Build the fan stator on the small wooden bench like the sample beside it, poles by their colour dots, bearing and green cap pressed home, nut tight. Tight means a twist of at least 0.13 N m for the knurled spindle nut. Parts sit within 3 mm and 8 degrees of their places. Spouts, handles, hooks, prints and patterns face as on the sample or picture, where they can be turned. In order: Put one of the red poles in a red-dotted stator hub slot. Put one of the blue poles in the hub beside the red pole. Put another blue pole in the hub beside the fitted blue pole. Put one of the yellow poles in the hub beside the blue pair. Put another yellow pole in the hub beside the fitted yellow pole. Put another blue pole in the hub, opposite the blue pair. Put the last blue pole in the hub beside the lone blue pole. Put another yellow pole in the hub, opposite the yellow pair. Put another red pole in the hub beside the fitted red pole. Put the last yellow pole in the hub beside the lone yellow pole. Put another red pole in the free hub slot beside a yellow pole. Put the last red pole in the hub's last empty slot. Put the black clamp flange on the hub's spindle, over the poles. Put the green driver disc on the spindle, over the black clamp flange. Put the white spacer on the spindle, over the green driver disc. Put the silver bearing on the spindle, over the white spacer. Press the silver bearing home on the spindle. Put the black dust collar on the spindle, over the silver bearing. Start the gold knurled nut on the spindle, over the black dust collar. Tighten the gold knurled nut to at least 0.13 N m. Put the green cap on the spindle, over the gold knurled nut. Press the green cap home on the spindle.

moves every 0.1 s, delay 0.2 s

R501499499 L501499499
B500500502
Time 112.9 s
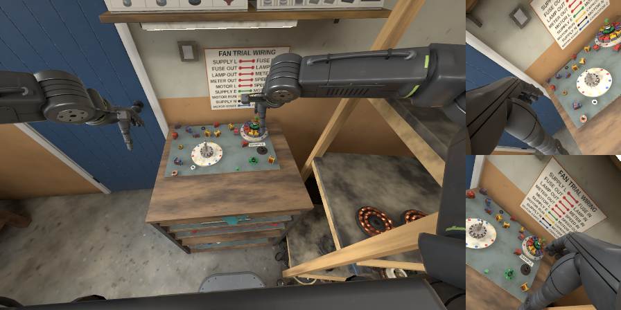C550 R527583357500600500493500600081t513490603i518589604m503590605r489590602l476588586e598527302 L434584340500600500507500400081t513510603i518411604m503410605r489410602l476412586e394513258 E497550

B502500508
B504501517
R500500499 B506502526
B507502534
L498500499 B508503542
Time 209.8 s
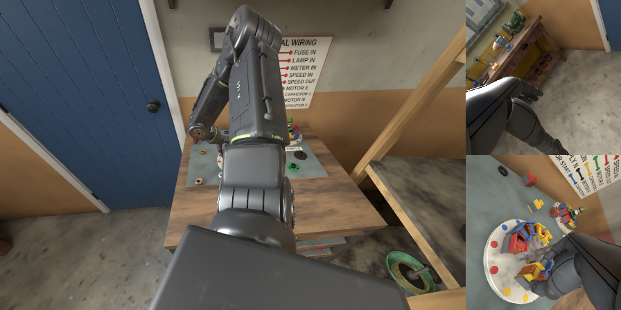C543 R500620379519597482569500572014t513521604i513557605m505538553r492536547l482535543e515516349 L382586195500600500597500476081t513510603i518411604m503410605r489410602l476412586e447515131 E425543

R500506499
R501506499
R501506499t500505499i500496499
R501504499t499500500i500499500
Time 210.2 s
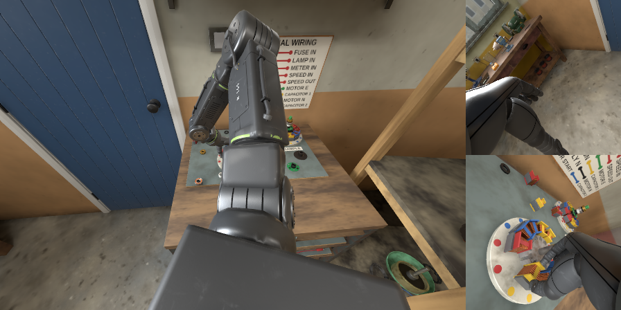C543 R500622379519597482570500572014t513521604i513557605m505538553r492536547l482535543e515518350 L382586195500600500597500476081t513510603i518411604m503410605r489410602l476412586e447515131 E425543

Rt500499500i500501500
Rt500498500i500501500
R501500499t500498500i500502500
Rt500498500i500503500
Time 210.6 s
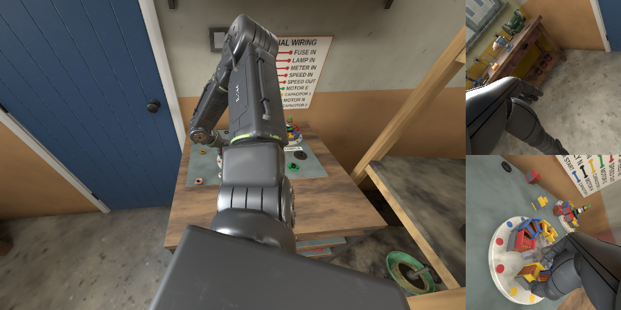C543 R500623379519597482569500572016t512519604i512559605m505538553r492536547l482535543e515519351 L382586195500600500597500476081t513510603i518411604m503410605r489410602l476412586e447515131 E425543

Rm500500501r500500501l500500501
Rm500499504r500498503l500500502
R500498500t500499500m500498506r500499503l500499502
R498493501m500499506r500499505l501498505
R495487504m500500505l500499503e497493496
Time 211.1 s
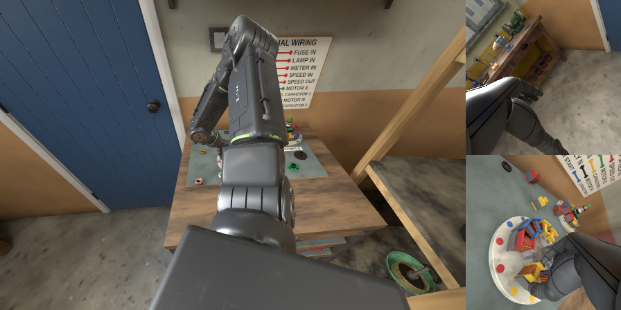C543 R500624379519597482569500572019t512517604i512562605m505537556r492535549l482535544e515519351 L382586195500600500597500476081t513510603i518411604m503410605r489410602l476412586e447515131 E425543

R493482512500496500500r500500503e498491495
R494479523500492500500t500497500i500503500r500500502l500500501e500491495
R503480535500487500500e506491495
R516483544500483500500m500500501l501500501e512493496
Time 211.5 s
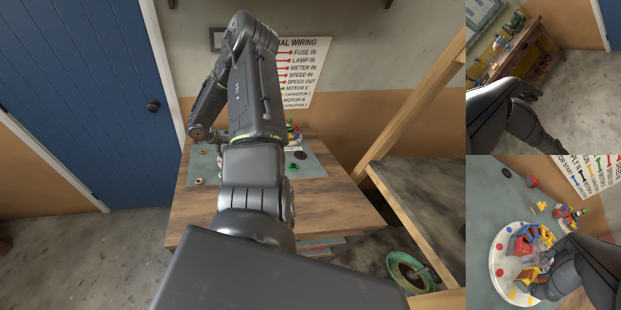C543 R498620381519597482568500573020t512517604i512562605m505536561r492535553l481533548e514518350 L382586195500600500597500476081t513510603i518411604m503410605r489410602l476412586e447515131 E425543

R531487549500480500500t501499500r500499501l500500501e517493495
R542490551500477500500l500500501e520494495
R550492549501476500500l500500501
R554494547501476500500
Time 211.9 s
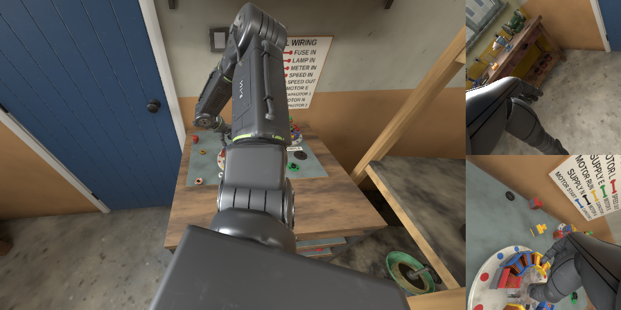C543 R503615395522597486554501584024t512514604i512565605m505536562r492534555l482533549e518515348 L382586195500600500597500476081t513510603i518411604m503410605r489410602l476412586e447515131 E425543

R557496544501476500500
R559498542501476500500
R561500540501476500500
R561501539501477500500
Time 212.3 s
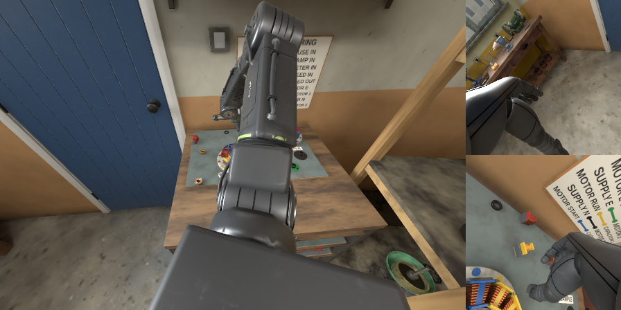C543 R519613411524597492529501596024t513514604i512565605m505536562r492534555l482533550e525514347 L382586195500600500597500476081t513510603i518411604m503410605r489410602l476412586e447515131 E425543

R558503535500478500500
R553505531501480499500
R544508525501483499500
R534511519501488500500
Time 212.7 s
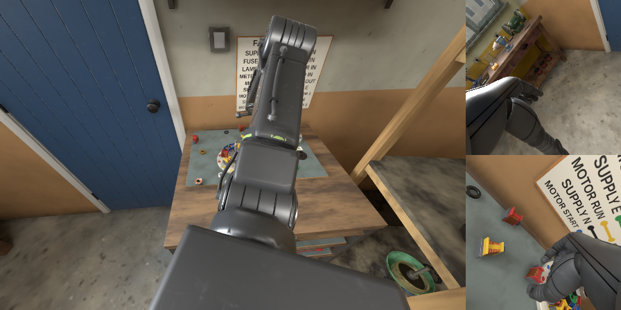C543 R538614424525597498504501600024t513514604i512565605m505536562r492534555l482533550e532518348 L382586195500600500597500476081t513510603i518411604m503410605r489410602l476412586e447515131 E425543

R522512511501493500500
R511512505
hold
R502503500
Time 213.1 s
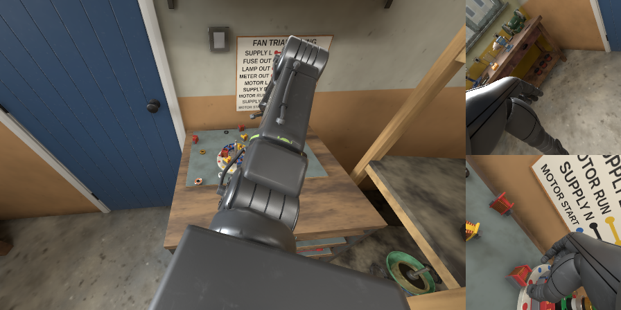C543 R548618430525597502491500600024t513514604i512565605m505536562r492534555l482533550e541526349 L382586194500600500597500476081t513510603i518411604m503410605r489410602l476412586e446515131 E425543

hold
hold
hold
hold
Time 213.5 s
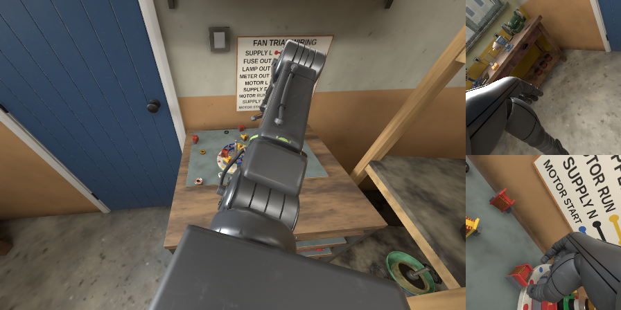C543 R549619431526597502491500600024t513514604i512565605m505536562r492534555l482533550e541528350 L382586195500600500597500476081t513510603i518411604m503410605r489410602l476412586e447515131 E425543

R501507500500501500500
R501515500500503500500
R501519501500504500500
R502517501500504500500
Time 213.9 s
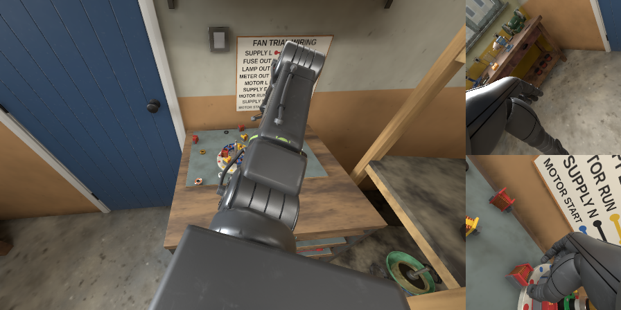C543 R549620431526597502491500600024t513514604i512565605m505536562r492534555l482533550e541529350 L382586195500600500597500476081t513510603i518411604m503410605r489410602l476412586e447515132 E425543

R501513500500503500500
R501509499t500503500i500497500
R501505499t500508500i500491500
R501502499t500504500i500495500
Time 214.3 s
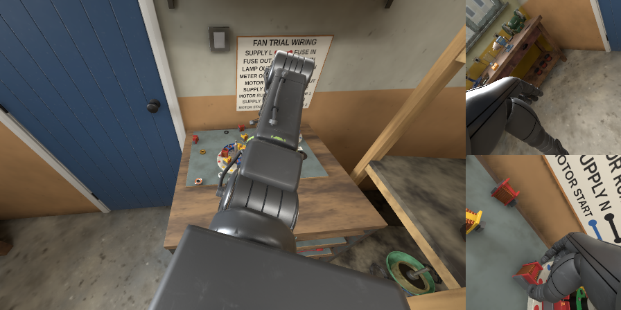C543 R549626431526597501495501600024t513514604i512565605m505536562r492534555l482533550e538533353 L382586194500600500597500476081t513510603i518411604m503410605r489410602l476412586e447515131 E425543

Rt500506499i501494499m500500499r500500499
Rt500508498i501492498m500500497r500500497l501500498
hold
Rt501508499m500500497
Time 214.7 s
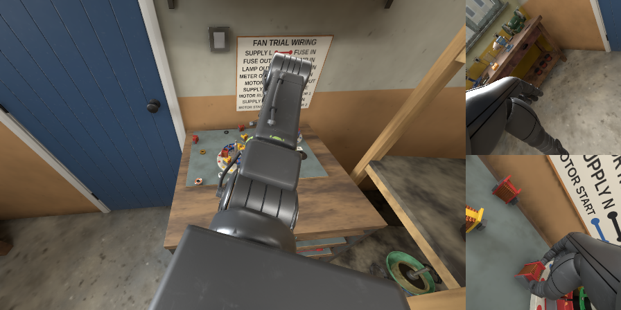C543 R549627432526597501496500600015t513520604i513558605m505536562r492534555l482533550e537534353 L382586194500600500597500476081t513510603i518411604m503410605r489410602l476412586e447515131 E425543

Ri501492499m500500497r500500498l500500498
Rr500500498
R500496499i501492498m500500497r500500498l500500498
R500490499
R496481496500504500500t500508498m500500497r500500498l500501498
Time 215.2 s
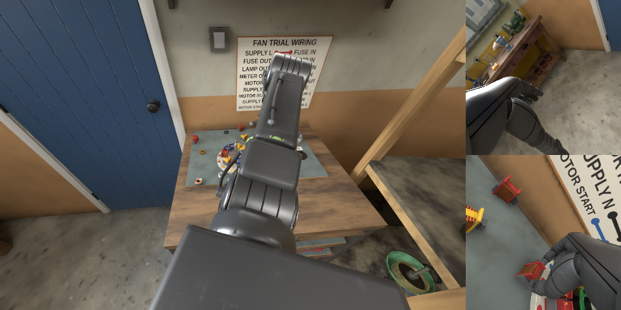C543 R549627432526597501496500600013t513521604i513558605m506536557r492533551l482533546e537534353 L382586195500600500597500476081t513510603i518411604m503410605r489410602l476412586e447515131 E425543

R489472492501510500500e486474495
R479468486501517500500e478468494
R470470481501521500500m500501499r500501499l500501499e474468494
R464475478500524500500e476472493
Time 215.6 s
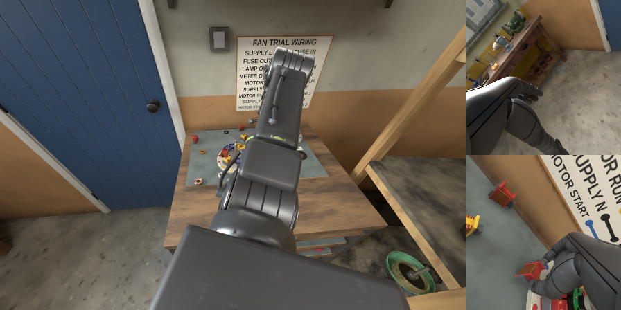C543 R548623431526597500499500600013t513521604i513558605m506536554r492533549l482534544e536530352 L382586194500600500597500476081t513510603i518411604m503410605r489410602l476412586e447515131 E425543

R462480475500525500500
R461483474499525500500
R461486472499525500500r500501499l500500499
R460488471499525500500
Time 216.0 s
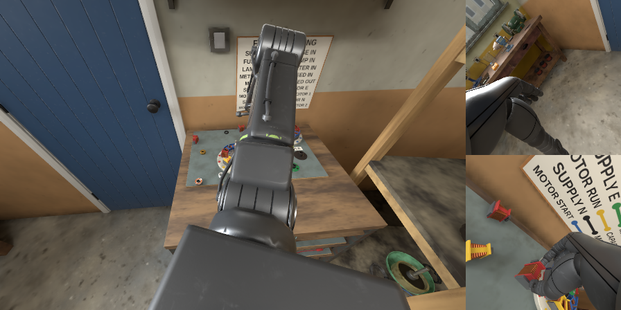C543 R538614425525597494524500597014t513521604i513558605m506537553r492534548l482535544e529520350 L382586195500600500597500476081t513510603i518411604m503410605r489410602l476412586e447515131 E425543

R460490470500525500500
R460491470500525500500
R461493469500525500500e479496499
R462494468499525501500e478498500
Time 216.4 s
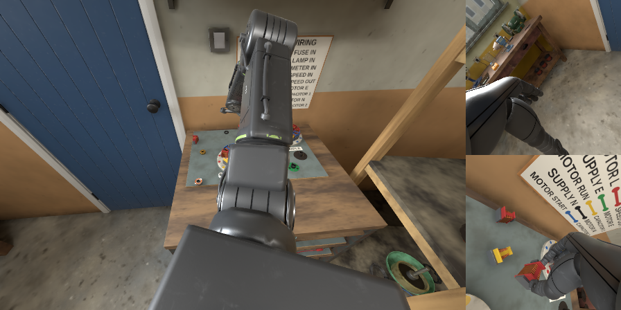C543 R525611416523597487550500587014t513521604i513558605m506537553r492535547l482535543e522516349 L382586195500600500597500476081t513510603i518411604m503410605r489410602l476412586e447515131 E425543

R462495467499525501500
R463496466499525501500
R464497465499525500500
R466499464499525500500e477502499
